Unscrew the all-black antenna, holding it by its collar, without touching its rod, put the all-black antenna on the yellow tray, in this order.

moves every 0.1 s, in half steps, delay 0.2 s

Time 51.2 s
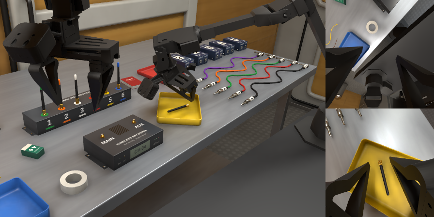C527 R524605472535588533561506421039 L466564373492600497596507472066

R519404497481500535500
R516424498483500530500
R510448498
hold
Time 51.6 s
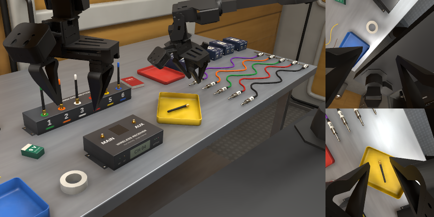C527 R527591472520595523560506421039 L466564373492600497596507472066

R502472501498500510500
hold
hold
hold
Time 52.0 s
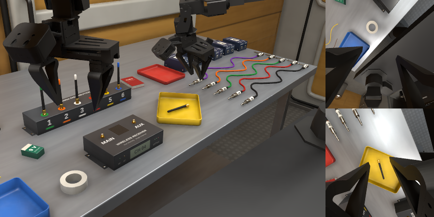C527 R528588471516597520560506420039 L466564373492600497596507472066

hold
hold
hold
hold
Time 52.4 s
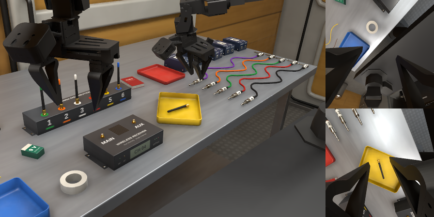C527 R528588471516597520560506420039 L466564373492600497596507472066

hold
hold
hold
hold
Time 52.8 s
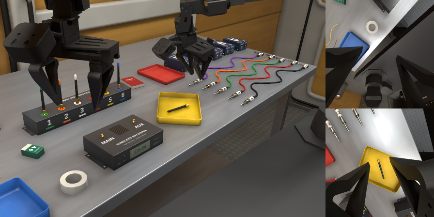C527 R528588471516597520560506420039 L466564373492600497596507472066

done
